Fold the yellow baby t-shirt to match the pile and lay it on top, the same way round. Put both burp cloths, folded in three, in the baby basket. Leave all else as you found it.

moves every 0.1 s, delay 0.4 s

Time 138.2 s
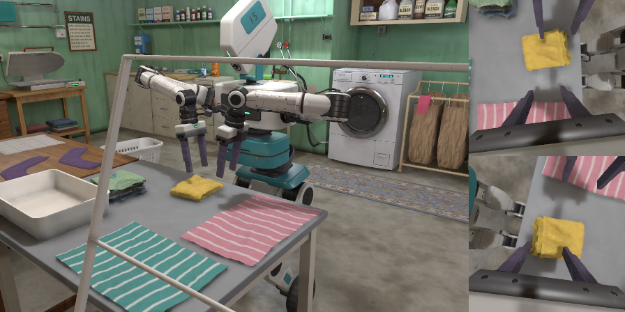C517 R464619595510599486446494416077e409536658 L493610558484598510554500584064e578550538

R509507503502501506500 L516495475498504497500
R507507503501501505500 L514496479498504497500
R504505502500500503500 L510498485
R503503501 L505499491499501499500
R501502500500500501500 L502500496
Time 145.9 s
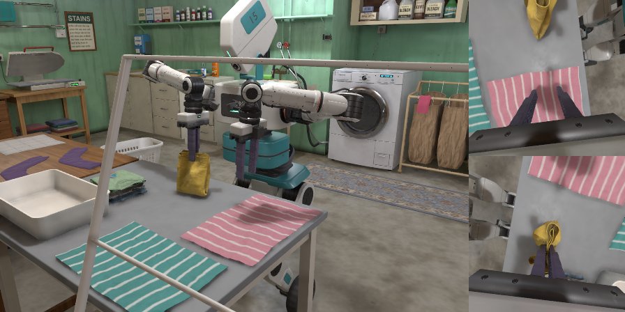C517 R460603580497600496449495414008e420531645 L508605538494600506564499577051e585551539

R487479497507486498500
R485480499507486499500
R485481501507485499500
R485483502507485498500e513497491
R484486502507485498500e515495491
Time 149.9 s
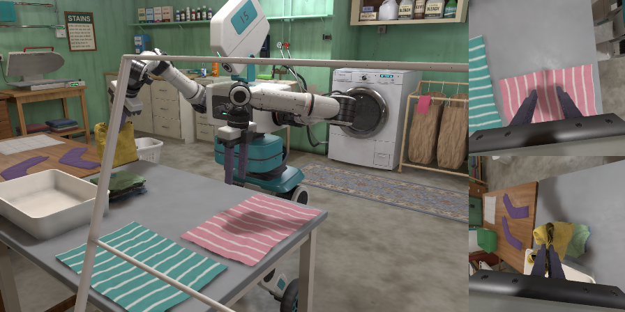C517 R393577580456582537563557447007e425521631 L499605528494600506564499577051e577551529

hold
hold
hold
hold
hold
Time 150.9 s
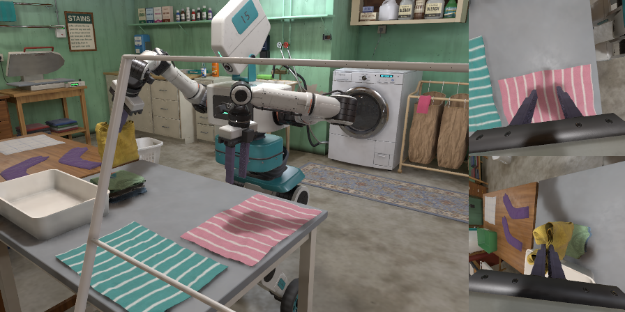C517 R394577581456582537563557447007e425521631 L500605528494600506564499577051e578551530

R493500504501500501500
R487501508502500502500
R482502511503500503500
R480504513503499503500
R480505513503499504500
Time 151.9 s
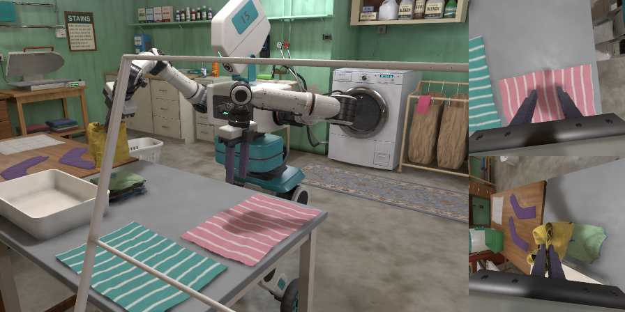C517 R382579588450576541559564451007e420522635 L500605528494600506564499577051e578551530

R496523503504499504500
R499518500504500504500
R505511495503500504500
R513506490503500504500e514506482
R518504485504500504500
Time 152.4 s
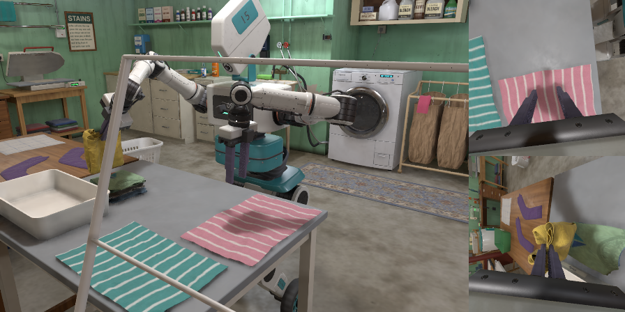C517 R377588591445569546553572456007e418526633 L500605528494600506564499577051e578551530

R519506484503500504500
R517508485502500503500
R516510486502500503500
R515512487503500503500
R513514488503500503500
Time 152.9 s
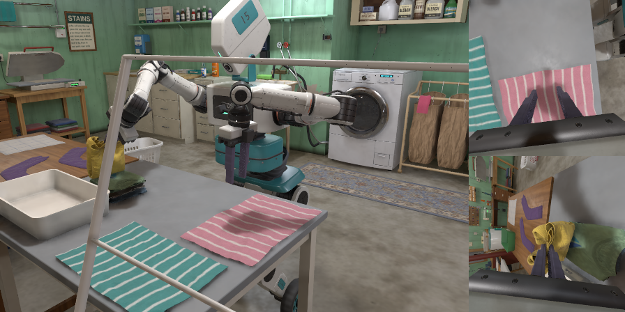C517 R384594586439561551547579461007e425531623 L500605528494600506564499577051e578552530

R512515489
R512517491501499502500
R511519491501499502500
R509520492502500502500e506524489
R507520493e504525490
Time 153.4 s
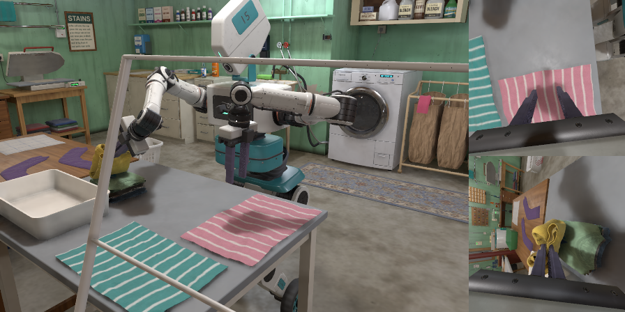C517 R391600579436556553543583464007e432540614 L500605528494600506564499577051e578551530

R506519495501500502500e504522492
R505516496502500502500e504521495
R502512498
R501508499501499501500
hold
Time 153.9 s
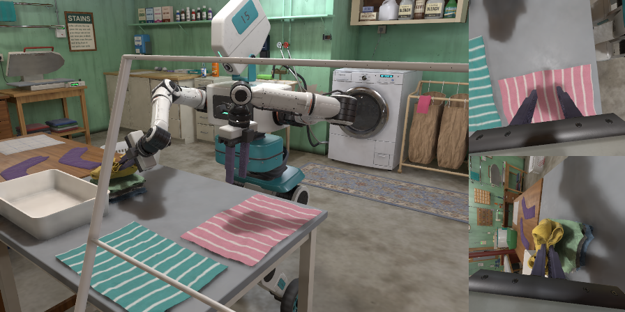C517 R397611575435553555540585466007e436552609 L500605528494600506564499577051e578551530

hold
hold
hold
hold
R500500500500501500500
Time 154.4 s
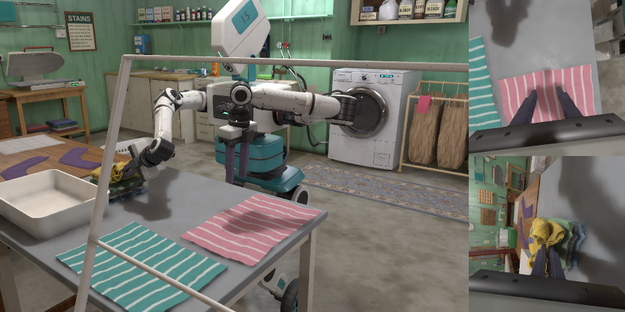C517 R398615574433550555539587468007e437556607 L500605528494600506564499577051e578551530

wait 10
R500501500500500499500
R500502500499500499500
R501502500498500499500
R501501500499500498517
hold
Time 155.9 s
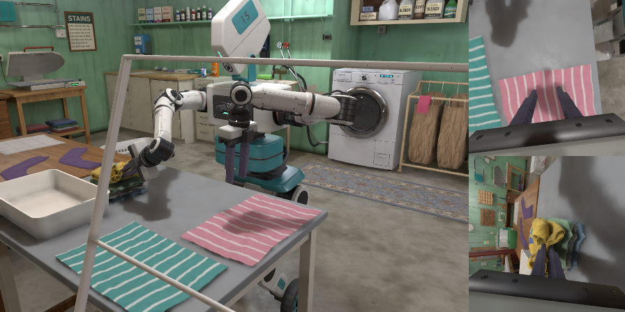C517 R398616574434550555539586468007e437557607 L500605528494600506564499577051e578551530

hold
hold
hold
hold
R500500499499501500500
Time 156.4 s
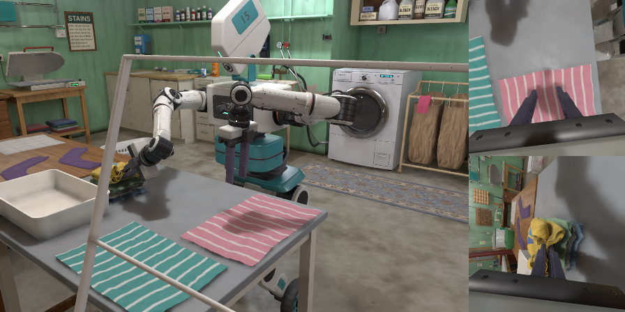C517 R398616574435553555541585466007e436556608 L500605528494600506564499577051e578551530

R502500498498501499500
R505500496498500497500
R510498492495499494500
R515497488493500492500
R518495486491500490500
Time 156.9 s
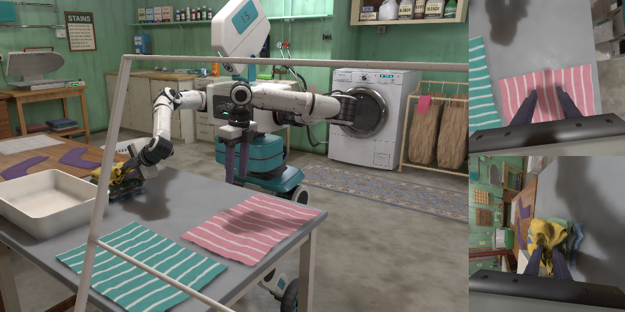C517 R398616574436554555541584465024e436556608 L500605528494600506564499577051e578551530

R520494485490500488500
R517490487490500488500
R514488490490500488500
R508483495491500489500
R504479499492500490500
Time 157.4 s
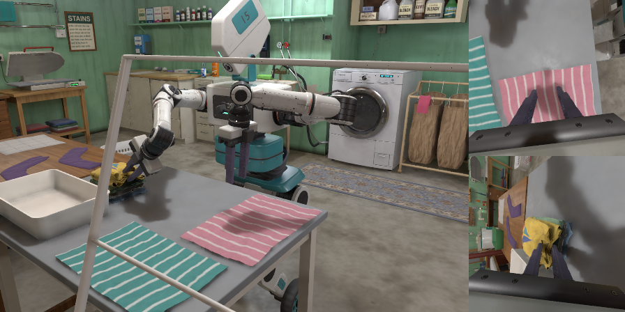C517 R406614568444569547553573456024e435550609 L500605528494600506564499577051e578551530

R502476500492500491500
R501475500492501491500
R500477500492501491500
R500481501493501491500
R497485503493503492500
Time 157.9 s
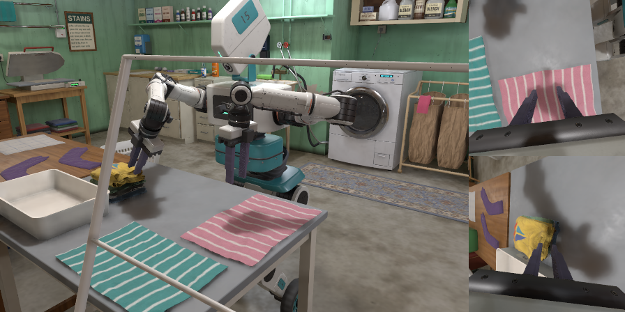C517 R411605564461586533566551445024e427539617 L500605528494600506564499577051e578551530

R494488505493505493500
R490488508493505493500
R487489511493505493500
R483490513492506493500
R481492514493505493500
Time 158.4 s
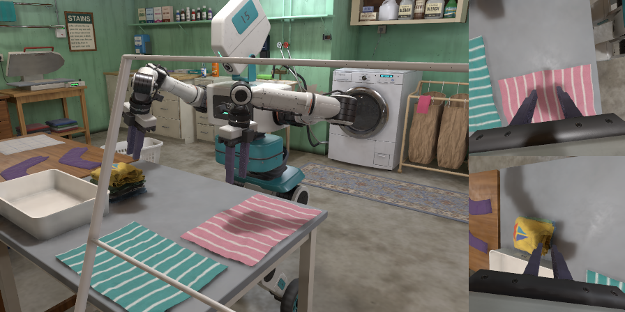C517 R411594565477595521571531436024e418533627 L500605528494600506564499577051e578551530

R481494514494504494500
R483496512495504495500
R487498509496503496500
R492500506498502498500
R496500503
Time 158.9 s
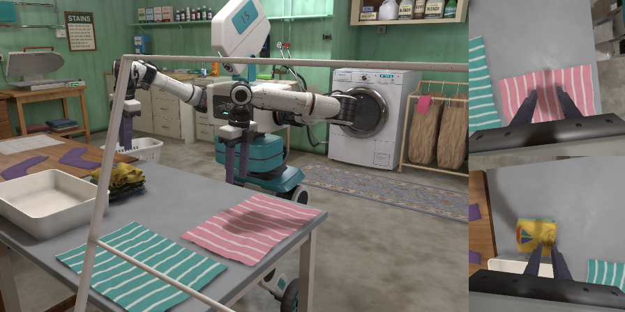C517 R402589572491599509567512427024e406532642 L500605528494600506564499577051e578551530

hold
R500500500500500500500
hold
hold
R500501500500502500500
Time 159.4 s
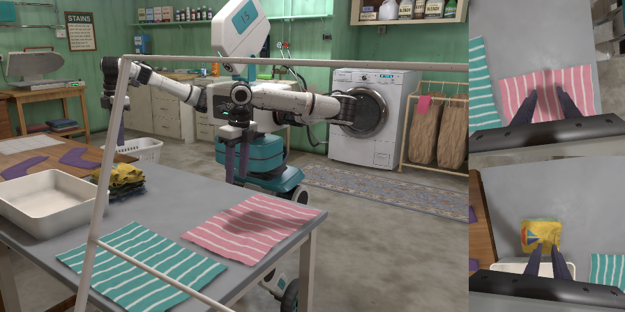C517 R397588575496600504564505423024e403533647 L500605528494600506564499577051e578551530

R500502500500505500500
R501504499499509500500e501497501
R501506499499512500496
R501507499499515499500
R501508499499518499494
R501509500499519500500
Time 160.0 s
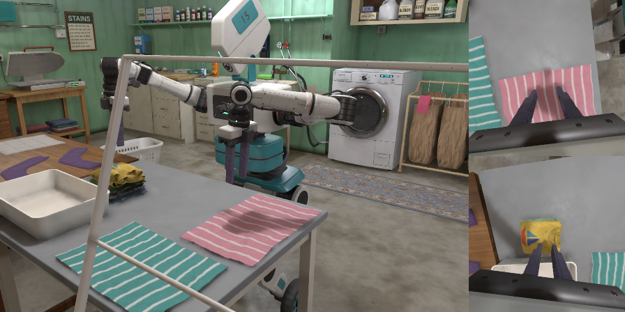C517 R397589575497600503558505419024e403533647 L500605528494600506564499577051e578551530

R501510500499518500500
R501510499499518499500
R502510499499518499497
R501510499499518500500
R501510499498518500500
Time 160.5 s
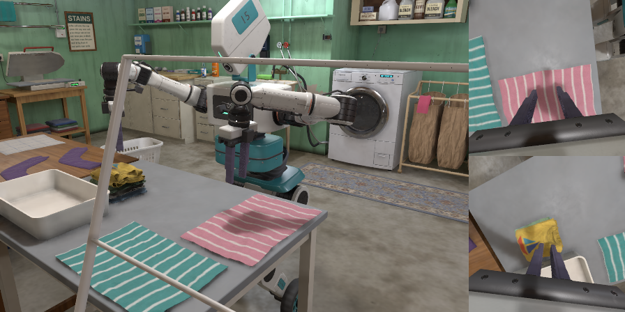C517 R397594575498600502528503404018e402534648 L500605528494600506564499577051e578551530

R501511500498519500500
R501511499499519500500e500499502
R501511499500518500500e501499500
R501510499500518500497e500500500
R501512499499518499500
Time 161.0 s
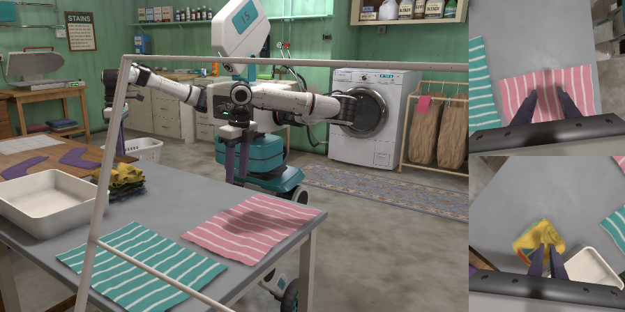C517 R398600574499600500492500400015e401535649 L500605528494600506564499577051e578551530

R501512500499518500500
R501513500500518500500
R501513500500518500500
R501515499500516500500
R501516500500513500500
